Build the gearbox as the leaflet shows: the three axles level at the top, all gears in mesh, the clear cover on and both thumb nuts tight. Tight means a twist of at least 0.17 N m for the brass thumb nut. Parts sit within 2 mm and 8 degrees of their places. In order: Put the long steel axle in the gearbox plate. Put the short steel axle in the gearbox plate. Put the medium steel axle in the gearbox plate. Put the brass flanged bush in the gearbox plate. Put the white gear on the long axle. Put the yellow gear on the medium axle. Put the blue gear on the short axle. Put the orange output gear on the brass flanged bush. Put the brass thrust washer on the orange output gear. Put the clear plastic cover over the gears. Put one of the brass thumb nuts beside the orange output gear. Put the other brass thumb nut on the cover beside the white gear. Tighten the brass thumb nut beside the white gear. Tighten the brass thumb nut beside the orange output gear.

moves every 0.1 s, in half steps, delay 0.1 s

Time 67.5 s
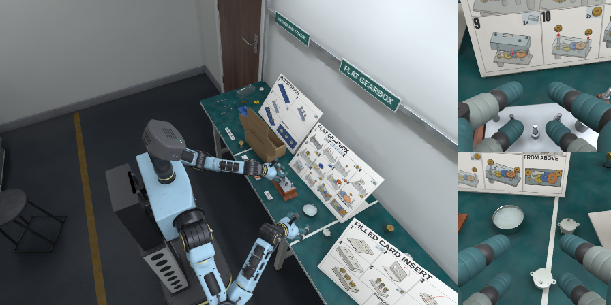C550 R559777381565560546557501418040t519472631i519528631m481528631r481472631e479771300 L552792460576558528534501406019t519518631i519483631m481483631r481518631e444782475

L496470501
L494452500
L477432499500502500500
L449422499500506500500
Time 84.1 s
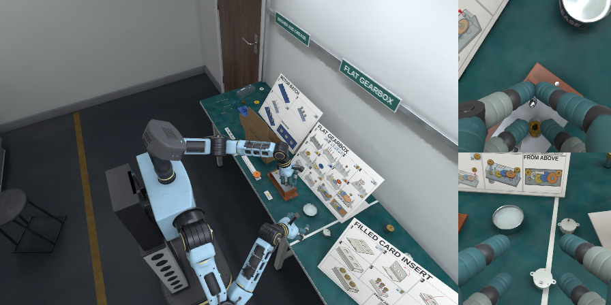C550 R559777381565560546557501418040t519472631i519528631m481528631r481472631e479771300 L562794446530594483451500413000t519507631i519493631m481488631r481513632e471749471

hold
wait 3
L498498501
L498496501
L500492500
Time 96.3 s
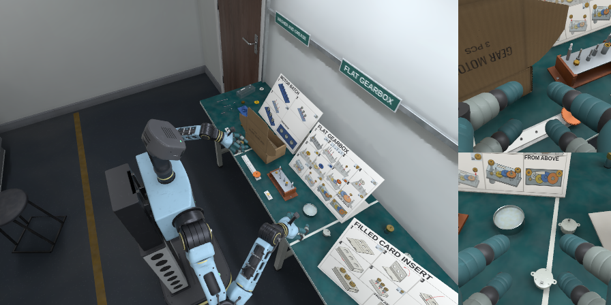C550 R559776381565560546557501418040t519472631i519528631m481528631r481472631e479770300 L500773497583555504506499400019t519517631i519483631m481482631r481517631e383766506

L429518634500464513500
L449520617501470510500
L468520592500478506500
L483514558
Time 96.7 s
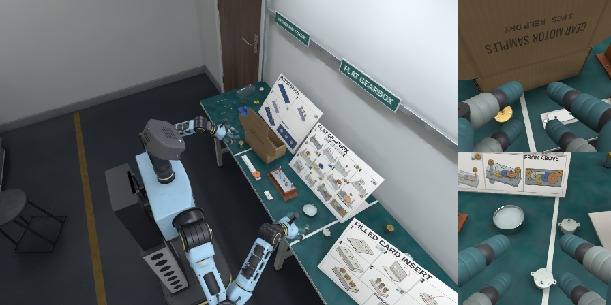C550 R559776381565560546557501418040t519472631i519528631m481528631r481472631e479770300 L492775514579559516521499402019t519517631i519483631m481482631r481517631e376766503

hold
hold
hold
hold
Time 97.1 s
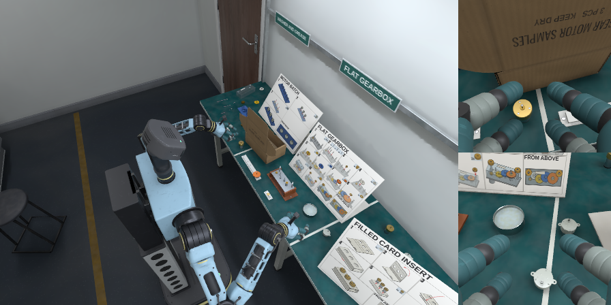C550 R559776381565560546557500418040t519472631i519528631m481528631r481472631e479770300 L490777519578560520525499403019t519517631i519483631m481482631r481517631e375766502

hold
hold
hold
hold
L499500496
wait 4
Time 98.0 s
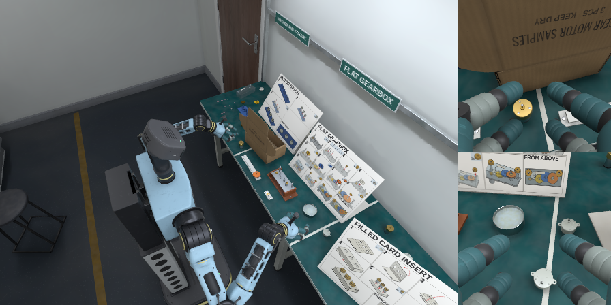C550 R559776381565560546557500418040t519472631i519528631m481528631r481472631e479770300 L490777519578560520525500403019t519517631i519483631m481482631r481517631e375766502

B500503500
B501509500
B502518500
L497500505 B502527500
L496502508500500500500 B503536500
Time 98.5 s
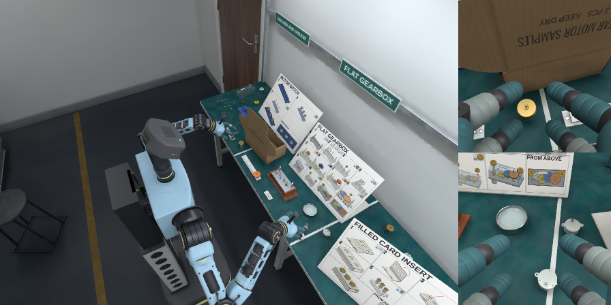C550 R558777385565560546557501418040t519472631i519528631m481528631r481472631e476770306 L489776523577560520525500403019t519517631i519483631m481482631r481517631e373766508

B504543500
B504550500
B504555500
B505560500
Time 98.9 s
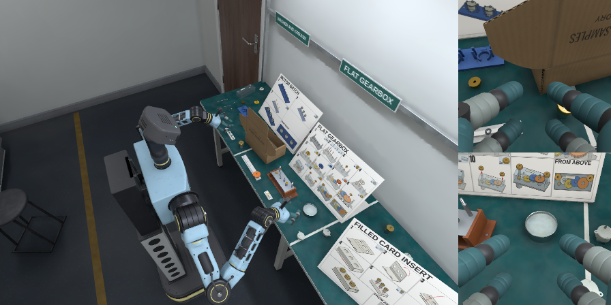C550 R552777401565560546557501418040t519472631i519528631m481528631r481472631e471770320 L483777539577560520525500403019t519517631i519483631m481482631r481517631e368766522

B506565501
B506568501
B506570500
B506570500
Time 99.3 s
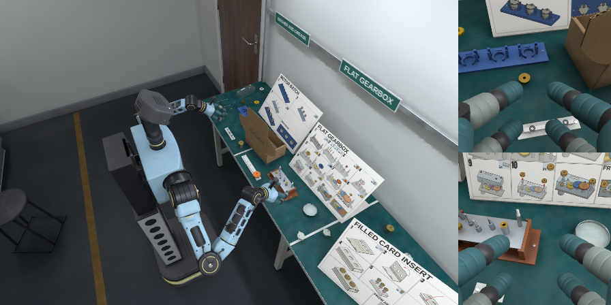C550 R543777426565560546557501418040t519472631i519528631m481528631r481472631e462770345 L474777564577560520525500403019t519517631i519483631m481482631r481517631e358766548

B506570500
B505568500
L499498498 B505566500
B505562500
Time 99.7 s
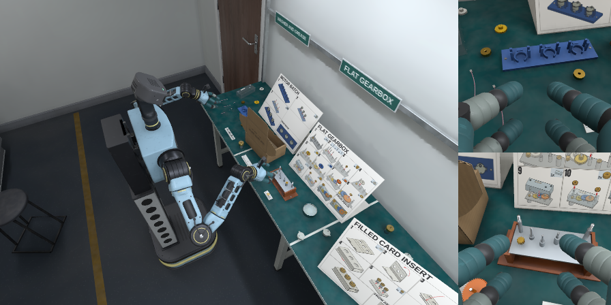C550 R533776455565560546557500418040t519472631i519528631m481528631r481472631e452770373 L464777593577560520525500403019t519517631i519483631m481482631r481517631e348766575

B505557500
B504551500
R501500496500500500500 B504545501
B503537501
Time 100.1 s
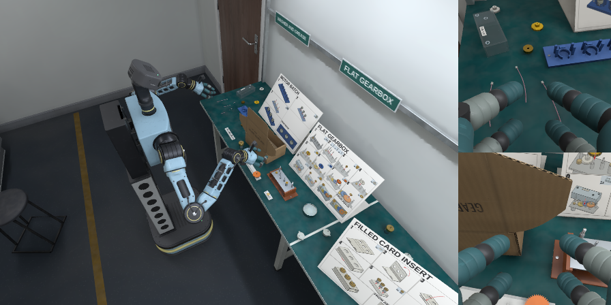C550 R524776478565560546557500418040t519472631i519528631m481528631r481472631e444770396 L455777616577560520525500403019t519517631i519483631m481482631r481517631e340766599

B502529500
B502521500
B501512500
B501505497
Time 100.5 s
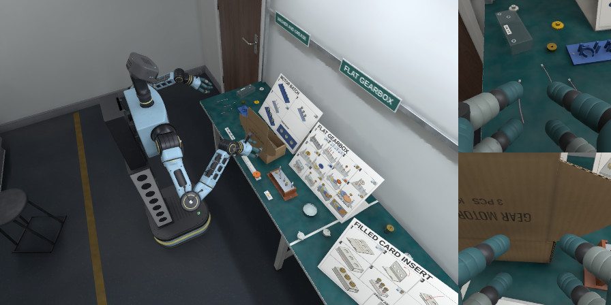C550 R519776491565560546557500418040t519472631i519528631m481528631r481472631e439770409 L450777629577560520525500403019t519517631i519483631m481482631r481517631e335766611

B503505488
B507510473
B511516457
B515521444
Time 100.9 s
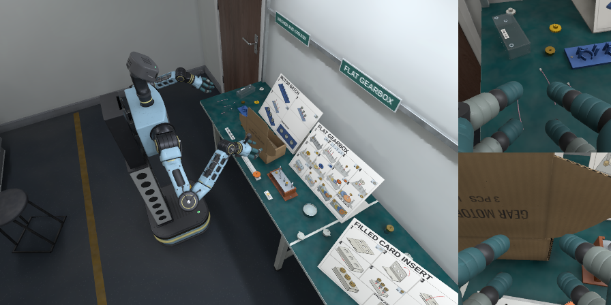C550 R519776486568560542553500415040t519472631i519528631m481528631r481472631e433770410 L457776628578560516520500402019t519517631i519483631m481482631r481517631e344766619

B517525435
B518527430
B519527429
B518526432
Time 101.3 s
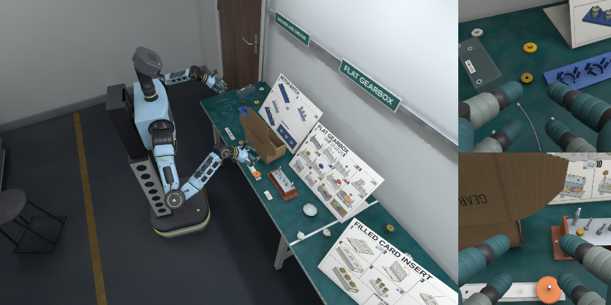C550 R515776473575560528535500406040t519472631i519528631m481528631r481472631e416770414 L482777623580560501501500400019t519517631i519483631m481482631r481517631e370766637

B516523439
B513519450
B510514464
B505508480
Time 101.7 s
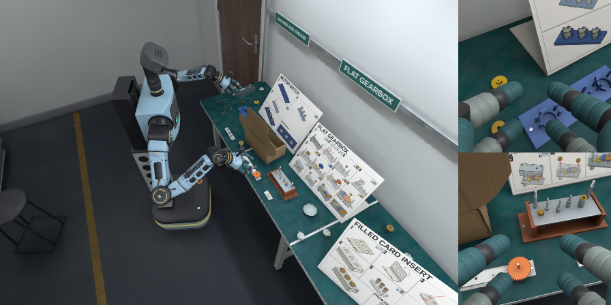C550 R511776462578560516521500402040t519472631i519528631m481528631r481472631e405770418 L501777616579560488486500401019t519517631i519483631m481482631r481517631e388766645

hold
hold
hold
hold
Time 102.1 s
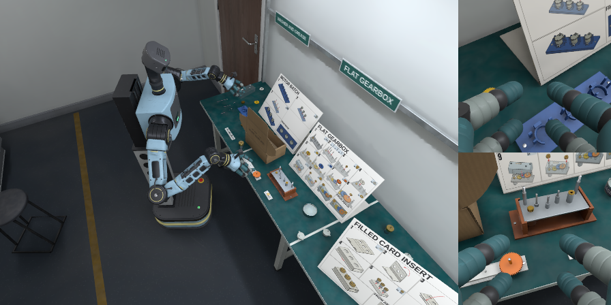C550 R510776459579560514517500401040t519472631i519528631m481528631r481472631e402770419 L505777613579560486482500402019t519517631i519483631m481482631r481517631e393766646

hold
hold
hold
hold
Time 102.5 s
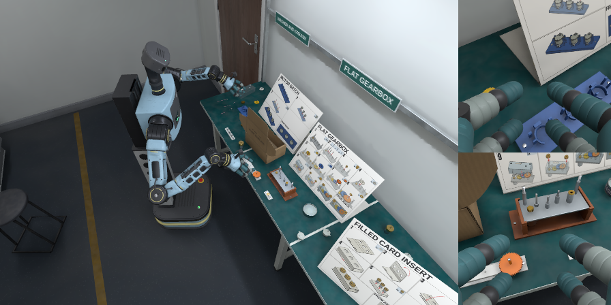C550 R510776459579560514517500401040t519472631i519528631m481528631r481472631e403770419 L505777613579560486482500402019t519517631i519483631m481482631r481517631e394766646

L505502528500496500500
L512506559499490498500
L523516600499482498500
L531528631501472497500e494504495
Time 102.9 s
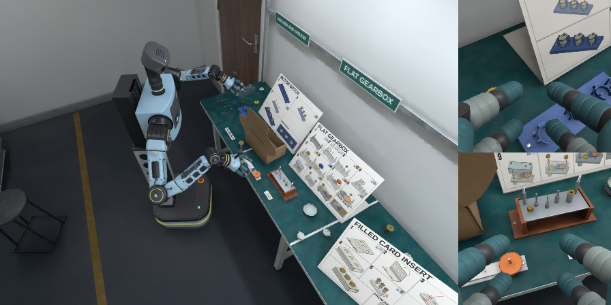C550 R510776459579560514517500401040t519472631i519528631m481528631r481472631e403770419 L506777616579560487484500401019t519517631i519483631m481482631r481517631e393766646

L535540650501466497500e501506496
L535548659501462496500e507508496
L535550659501462496500e515510495
L533550653501464496500e525508499
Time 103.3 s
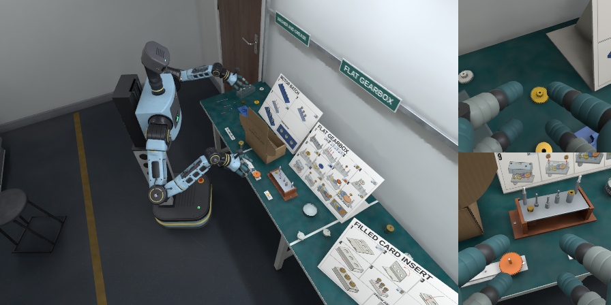C550 R510776459579560514517500401040t519472631i519528631m481528631r481472631e403770419 L511782638581559499499500400019t519517631i519483631m481482631r481517631e393767646

L527540634501470497500
L521526607501476497500
L513514567
L505504536
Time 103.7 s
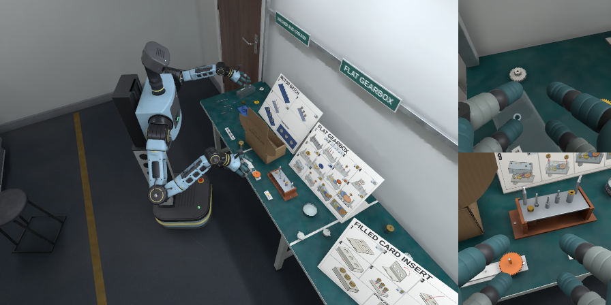C550 R510776459579560514517500401040t519472631i519528631m481528631r481472631e403770419 L516789660581558512515499401019t519517631i519483631m481482631r481517631e396768646

L500500515
hold
hold
hold
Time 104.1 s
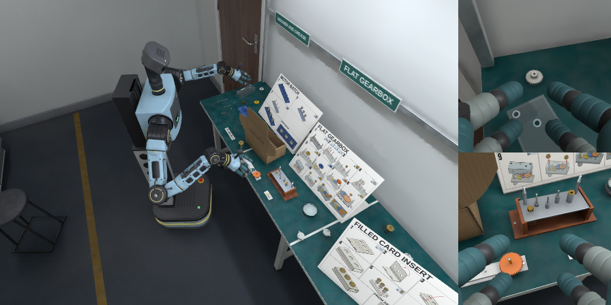C550 R510776459579560514517500401040t519472631i519528631m481528631r481472631e403770419 L517790664581557515519500402019t519517631i519483631m481482631r481517631e397768646

L528502504
L562508510501500497500
L602522518503502495500
L627540525502502493500
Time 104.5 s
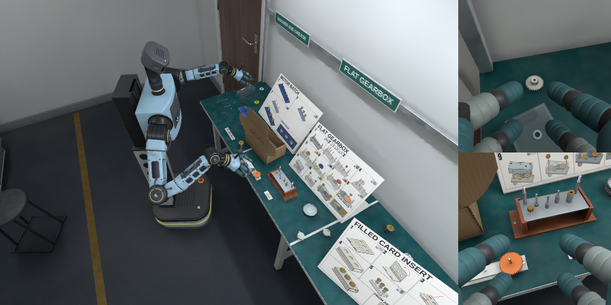C550 R510776459579560514517500401040t519472631i519528631m481528631r481472631e403770419 L522791665581557515519500402019t519517631i519483631m481482631r481517631e401768646

L625556526504502492500
L607564519504502492500
L570562509
L539554503
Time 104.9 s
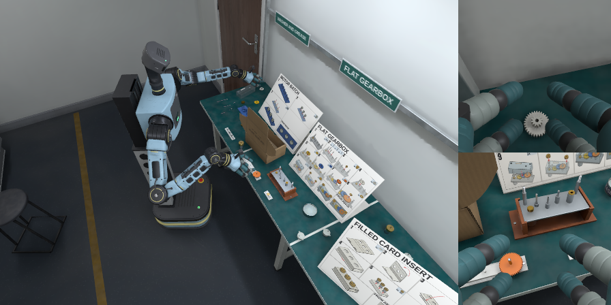C550 R510776459579560514517500401040t519472631i519528631m481528631r481472631e403770419 L541800669583554514517500402019t519517631i519483631m481482631r481517631e419769643

L515540500
L504528499
L500516500
hold
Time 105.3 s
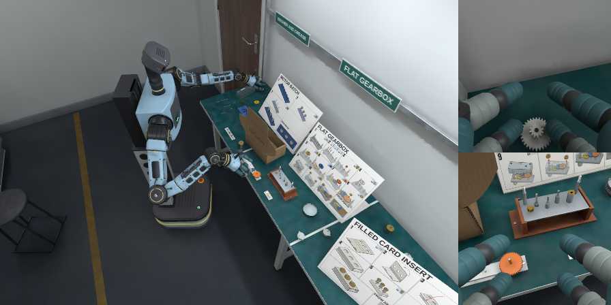C550 R510776459579560514517500401040t519472631i519528631m481528631r481472631e403770419 L544806670583553515517501401019t519517631i519483631m481482631r481517631e425770640

hold
hold
hold
L497498497499500498500t500495500i500506500m500506500r500494500
hold
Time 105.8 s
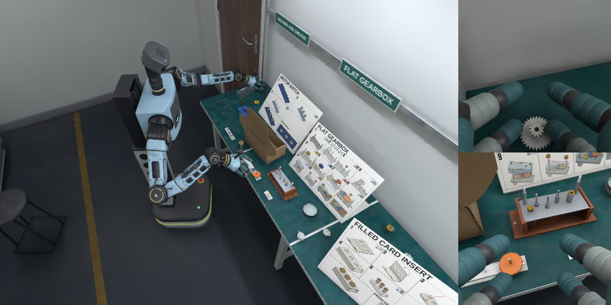C550 R510776459579560514517500401040t519472631i519528631m481528631r481472631e403770419 L545807670583553515517501401017t519517631i519483631m481483631r481516631e426770639

Lt500494500i500506500m500506500r500494500
L497498497t500494500i500506500m500506500r500494500
Lt500494500i500506500m500501500r500499500
Lt500494500i500506500r500500499
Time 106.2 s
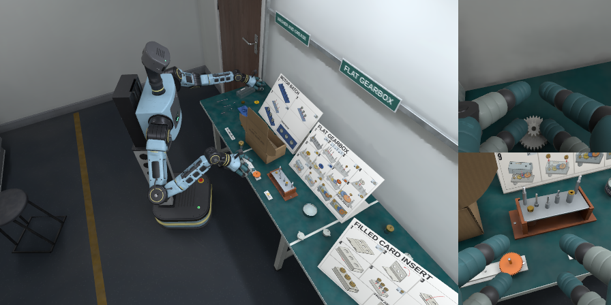C550 R510776459579560514517500401040t519472631i519528631m481528631r481472631e403770419 L544807669584553515517500401004t519510631i519490631m481487632r481512632e425771639

Lt500499499i500502499m500505498r500495498
hold
hold
L498494501
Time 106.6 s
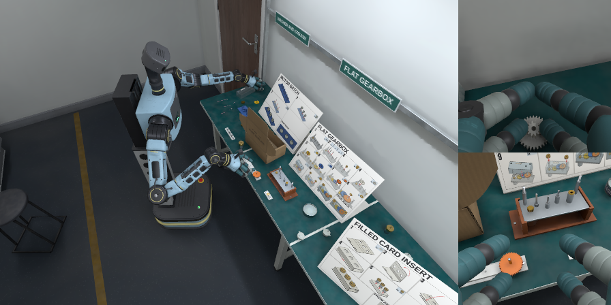C550 R510776459579560514517500401040t519472631i519528631m481528631r481472631e403770419 L544807669584553515517500401000t519508631i519493631m481487632r481512632e425771639

L497488499
L497480497
L493470492500502500500
L486454483500504500500
L476438470500508500500
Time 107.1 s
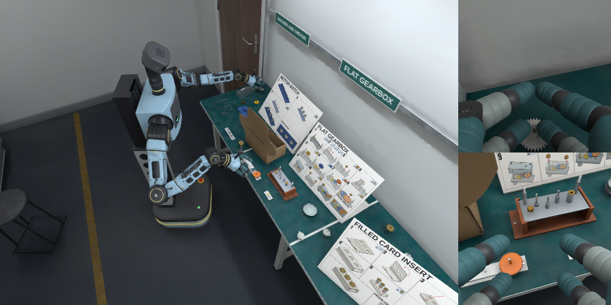C550 R510776459579560514517500401040t519472631i519528631m481528631r481472631e403770419 L544805669584553515517500401000t519508630i519493631m481490631r481509631e425770640

L460422447500512500500t500497501i500503501m500504501r500496501e448480533
L443410426500516500500t500496501
L430412403498520501500i500503500m500504500
L418420387498524501500t500498499i500504499r500497499
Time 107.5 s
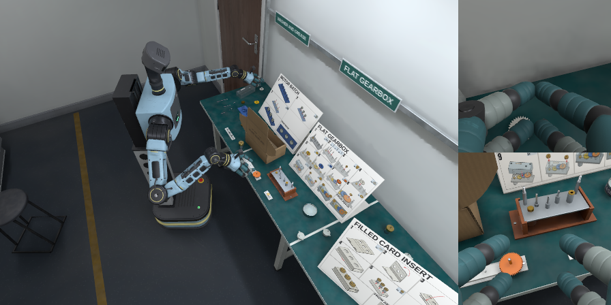C550 R510776459579560514517500401040t519472631i519528631m481528631r481472631e403770419 L539794663584553511512501401000t519507632i519493632m481492632r481506632e417768644

L413432376498526501500t500497499
L409442371500526500500
L407454370500526500500t500497499m500504499r500496499
L404462369500526500500r500497499
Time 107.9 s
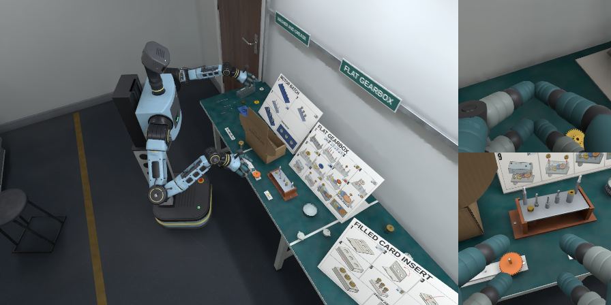C550 R510776459579560514517500401040t519472631i519528631m481528631r481472631e403770419 L527783645585553501500500400000t519506632i519493632m481493632r481506632e404766647

L405470371498524501500m500503499
L409476378498522501500
L423482394498518501500e451510484
L438490417e463506489
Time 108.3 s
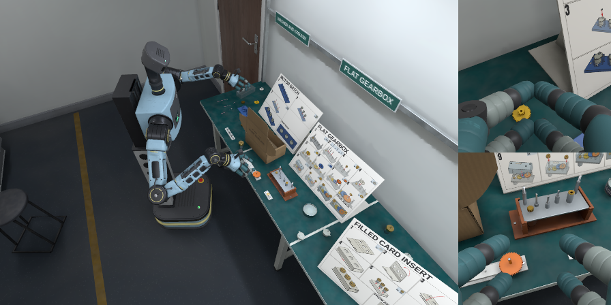C550 R510776459579560514517500401040t519472631i519528631m481528631r481472631e403770419 L513777625584553490488500401000t519506632i519493632m481493632r481506632e394768645

L460494447500508500500e479502492
hold
hold
hold
